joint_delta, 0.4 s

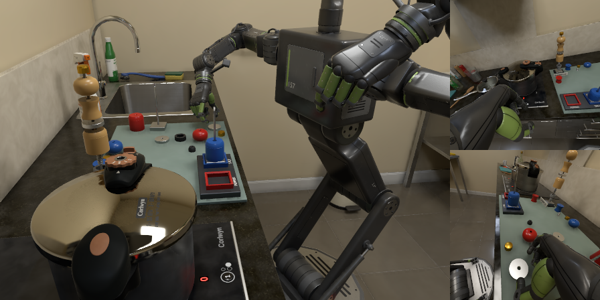R joints 84 101 -100 134 108 -44 -10, 275 -258 41, -24 29 -93, 80 61 -1, 34, tips 15 13 109, 15 80 111, 6 44 74, -10 40 66, -22 39 60. L joints 124 96 -79 116 110 -88 34, 331 368 298, 1 -38 -92, -100 0 -1, 14, tips 15 -27 124, 15 -67 126, 6 -43 74, -10 -40 66, -22 -39 60. Torso joints 432. Base. Camera 747 791 487, -40 -80 -44, -89 45 0

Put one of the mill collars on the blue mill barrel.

R468487470504462552502501t500500500i500500500m500500500r500500500l500500500 L500500500500500500500501t500500500i500500500m500500500r500500499l500500500 B500500500
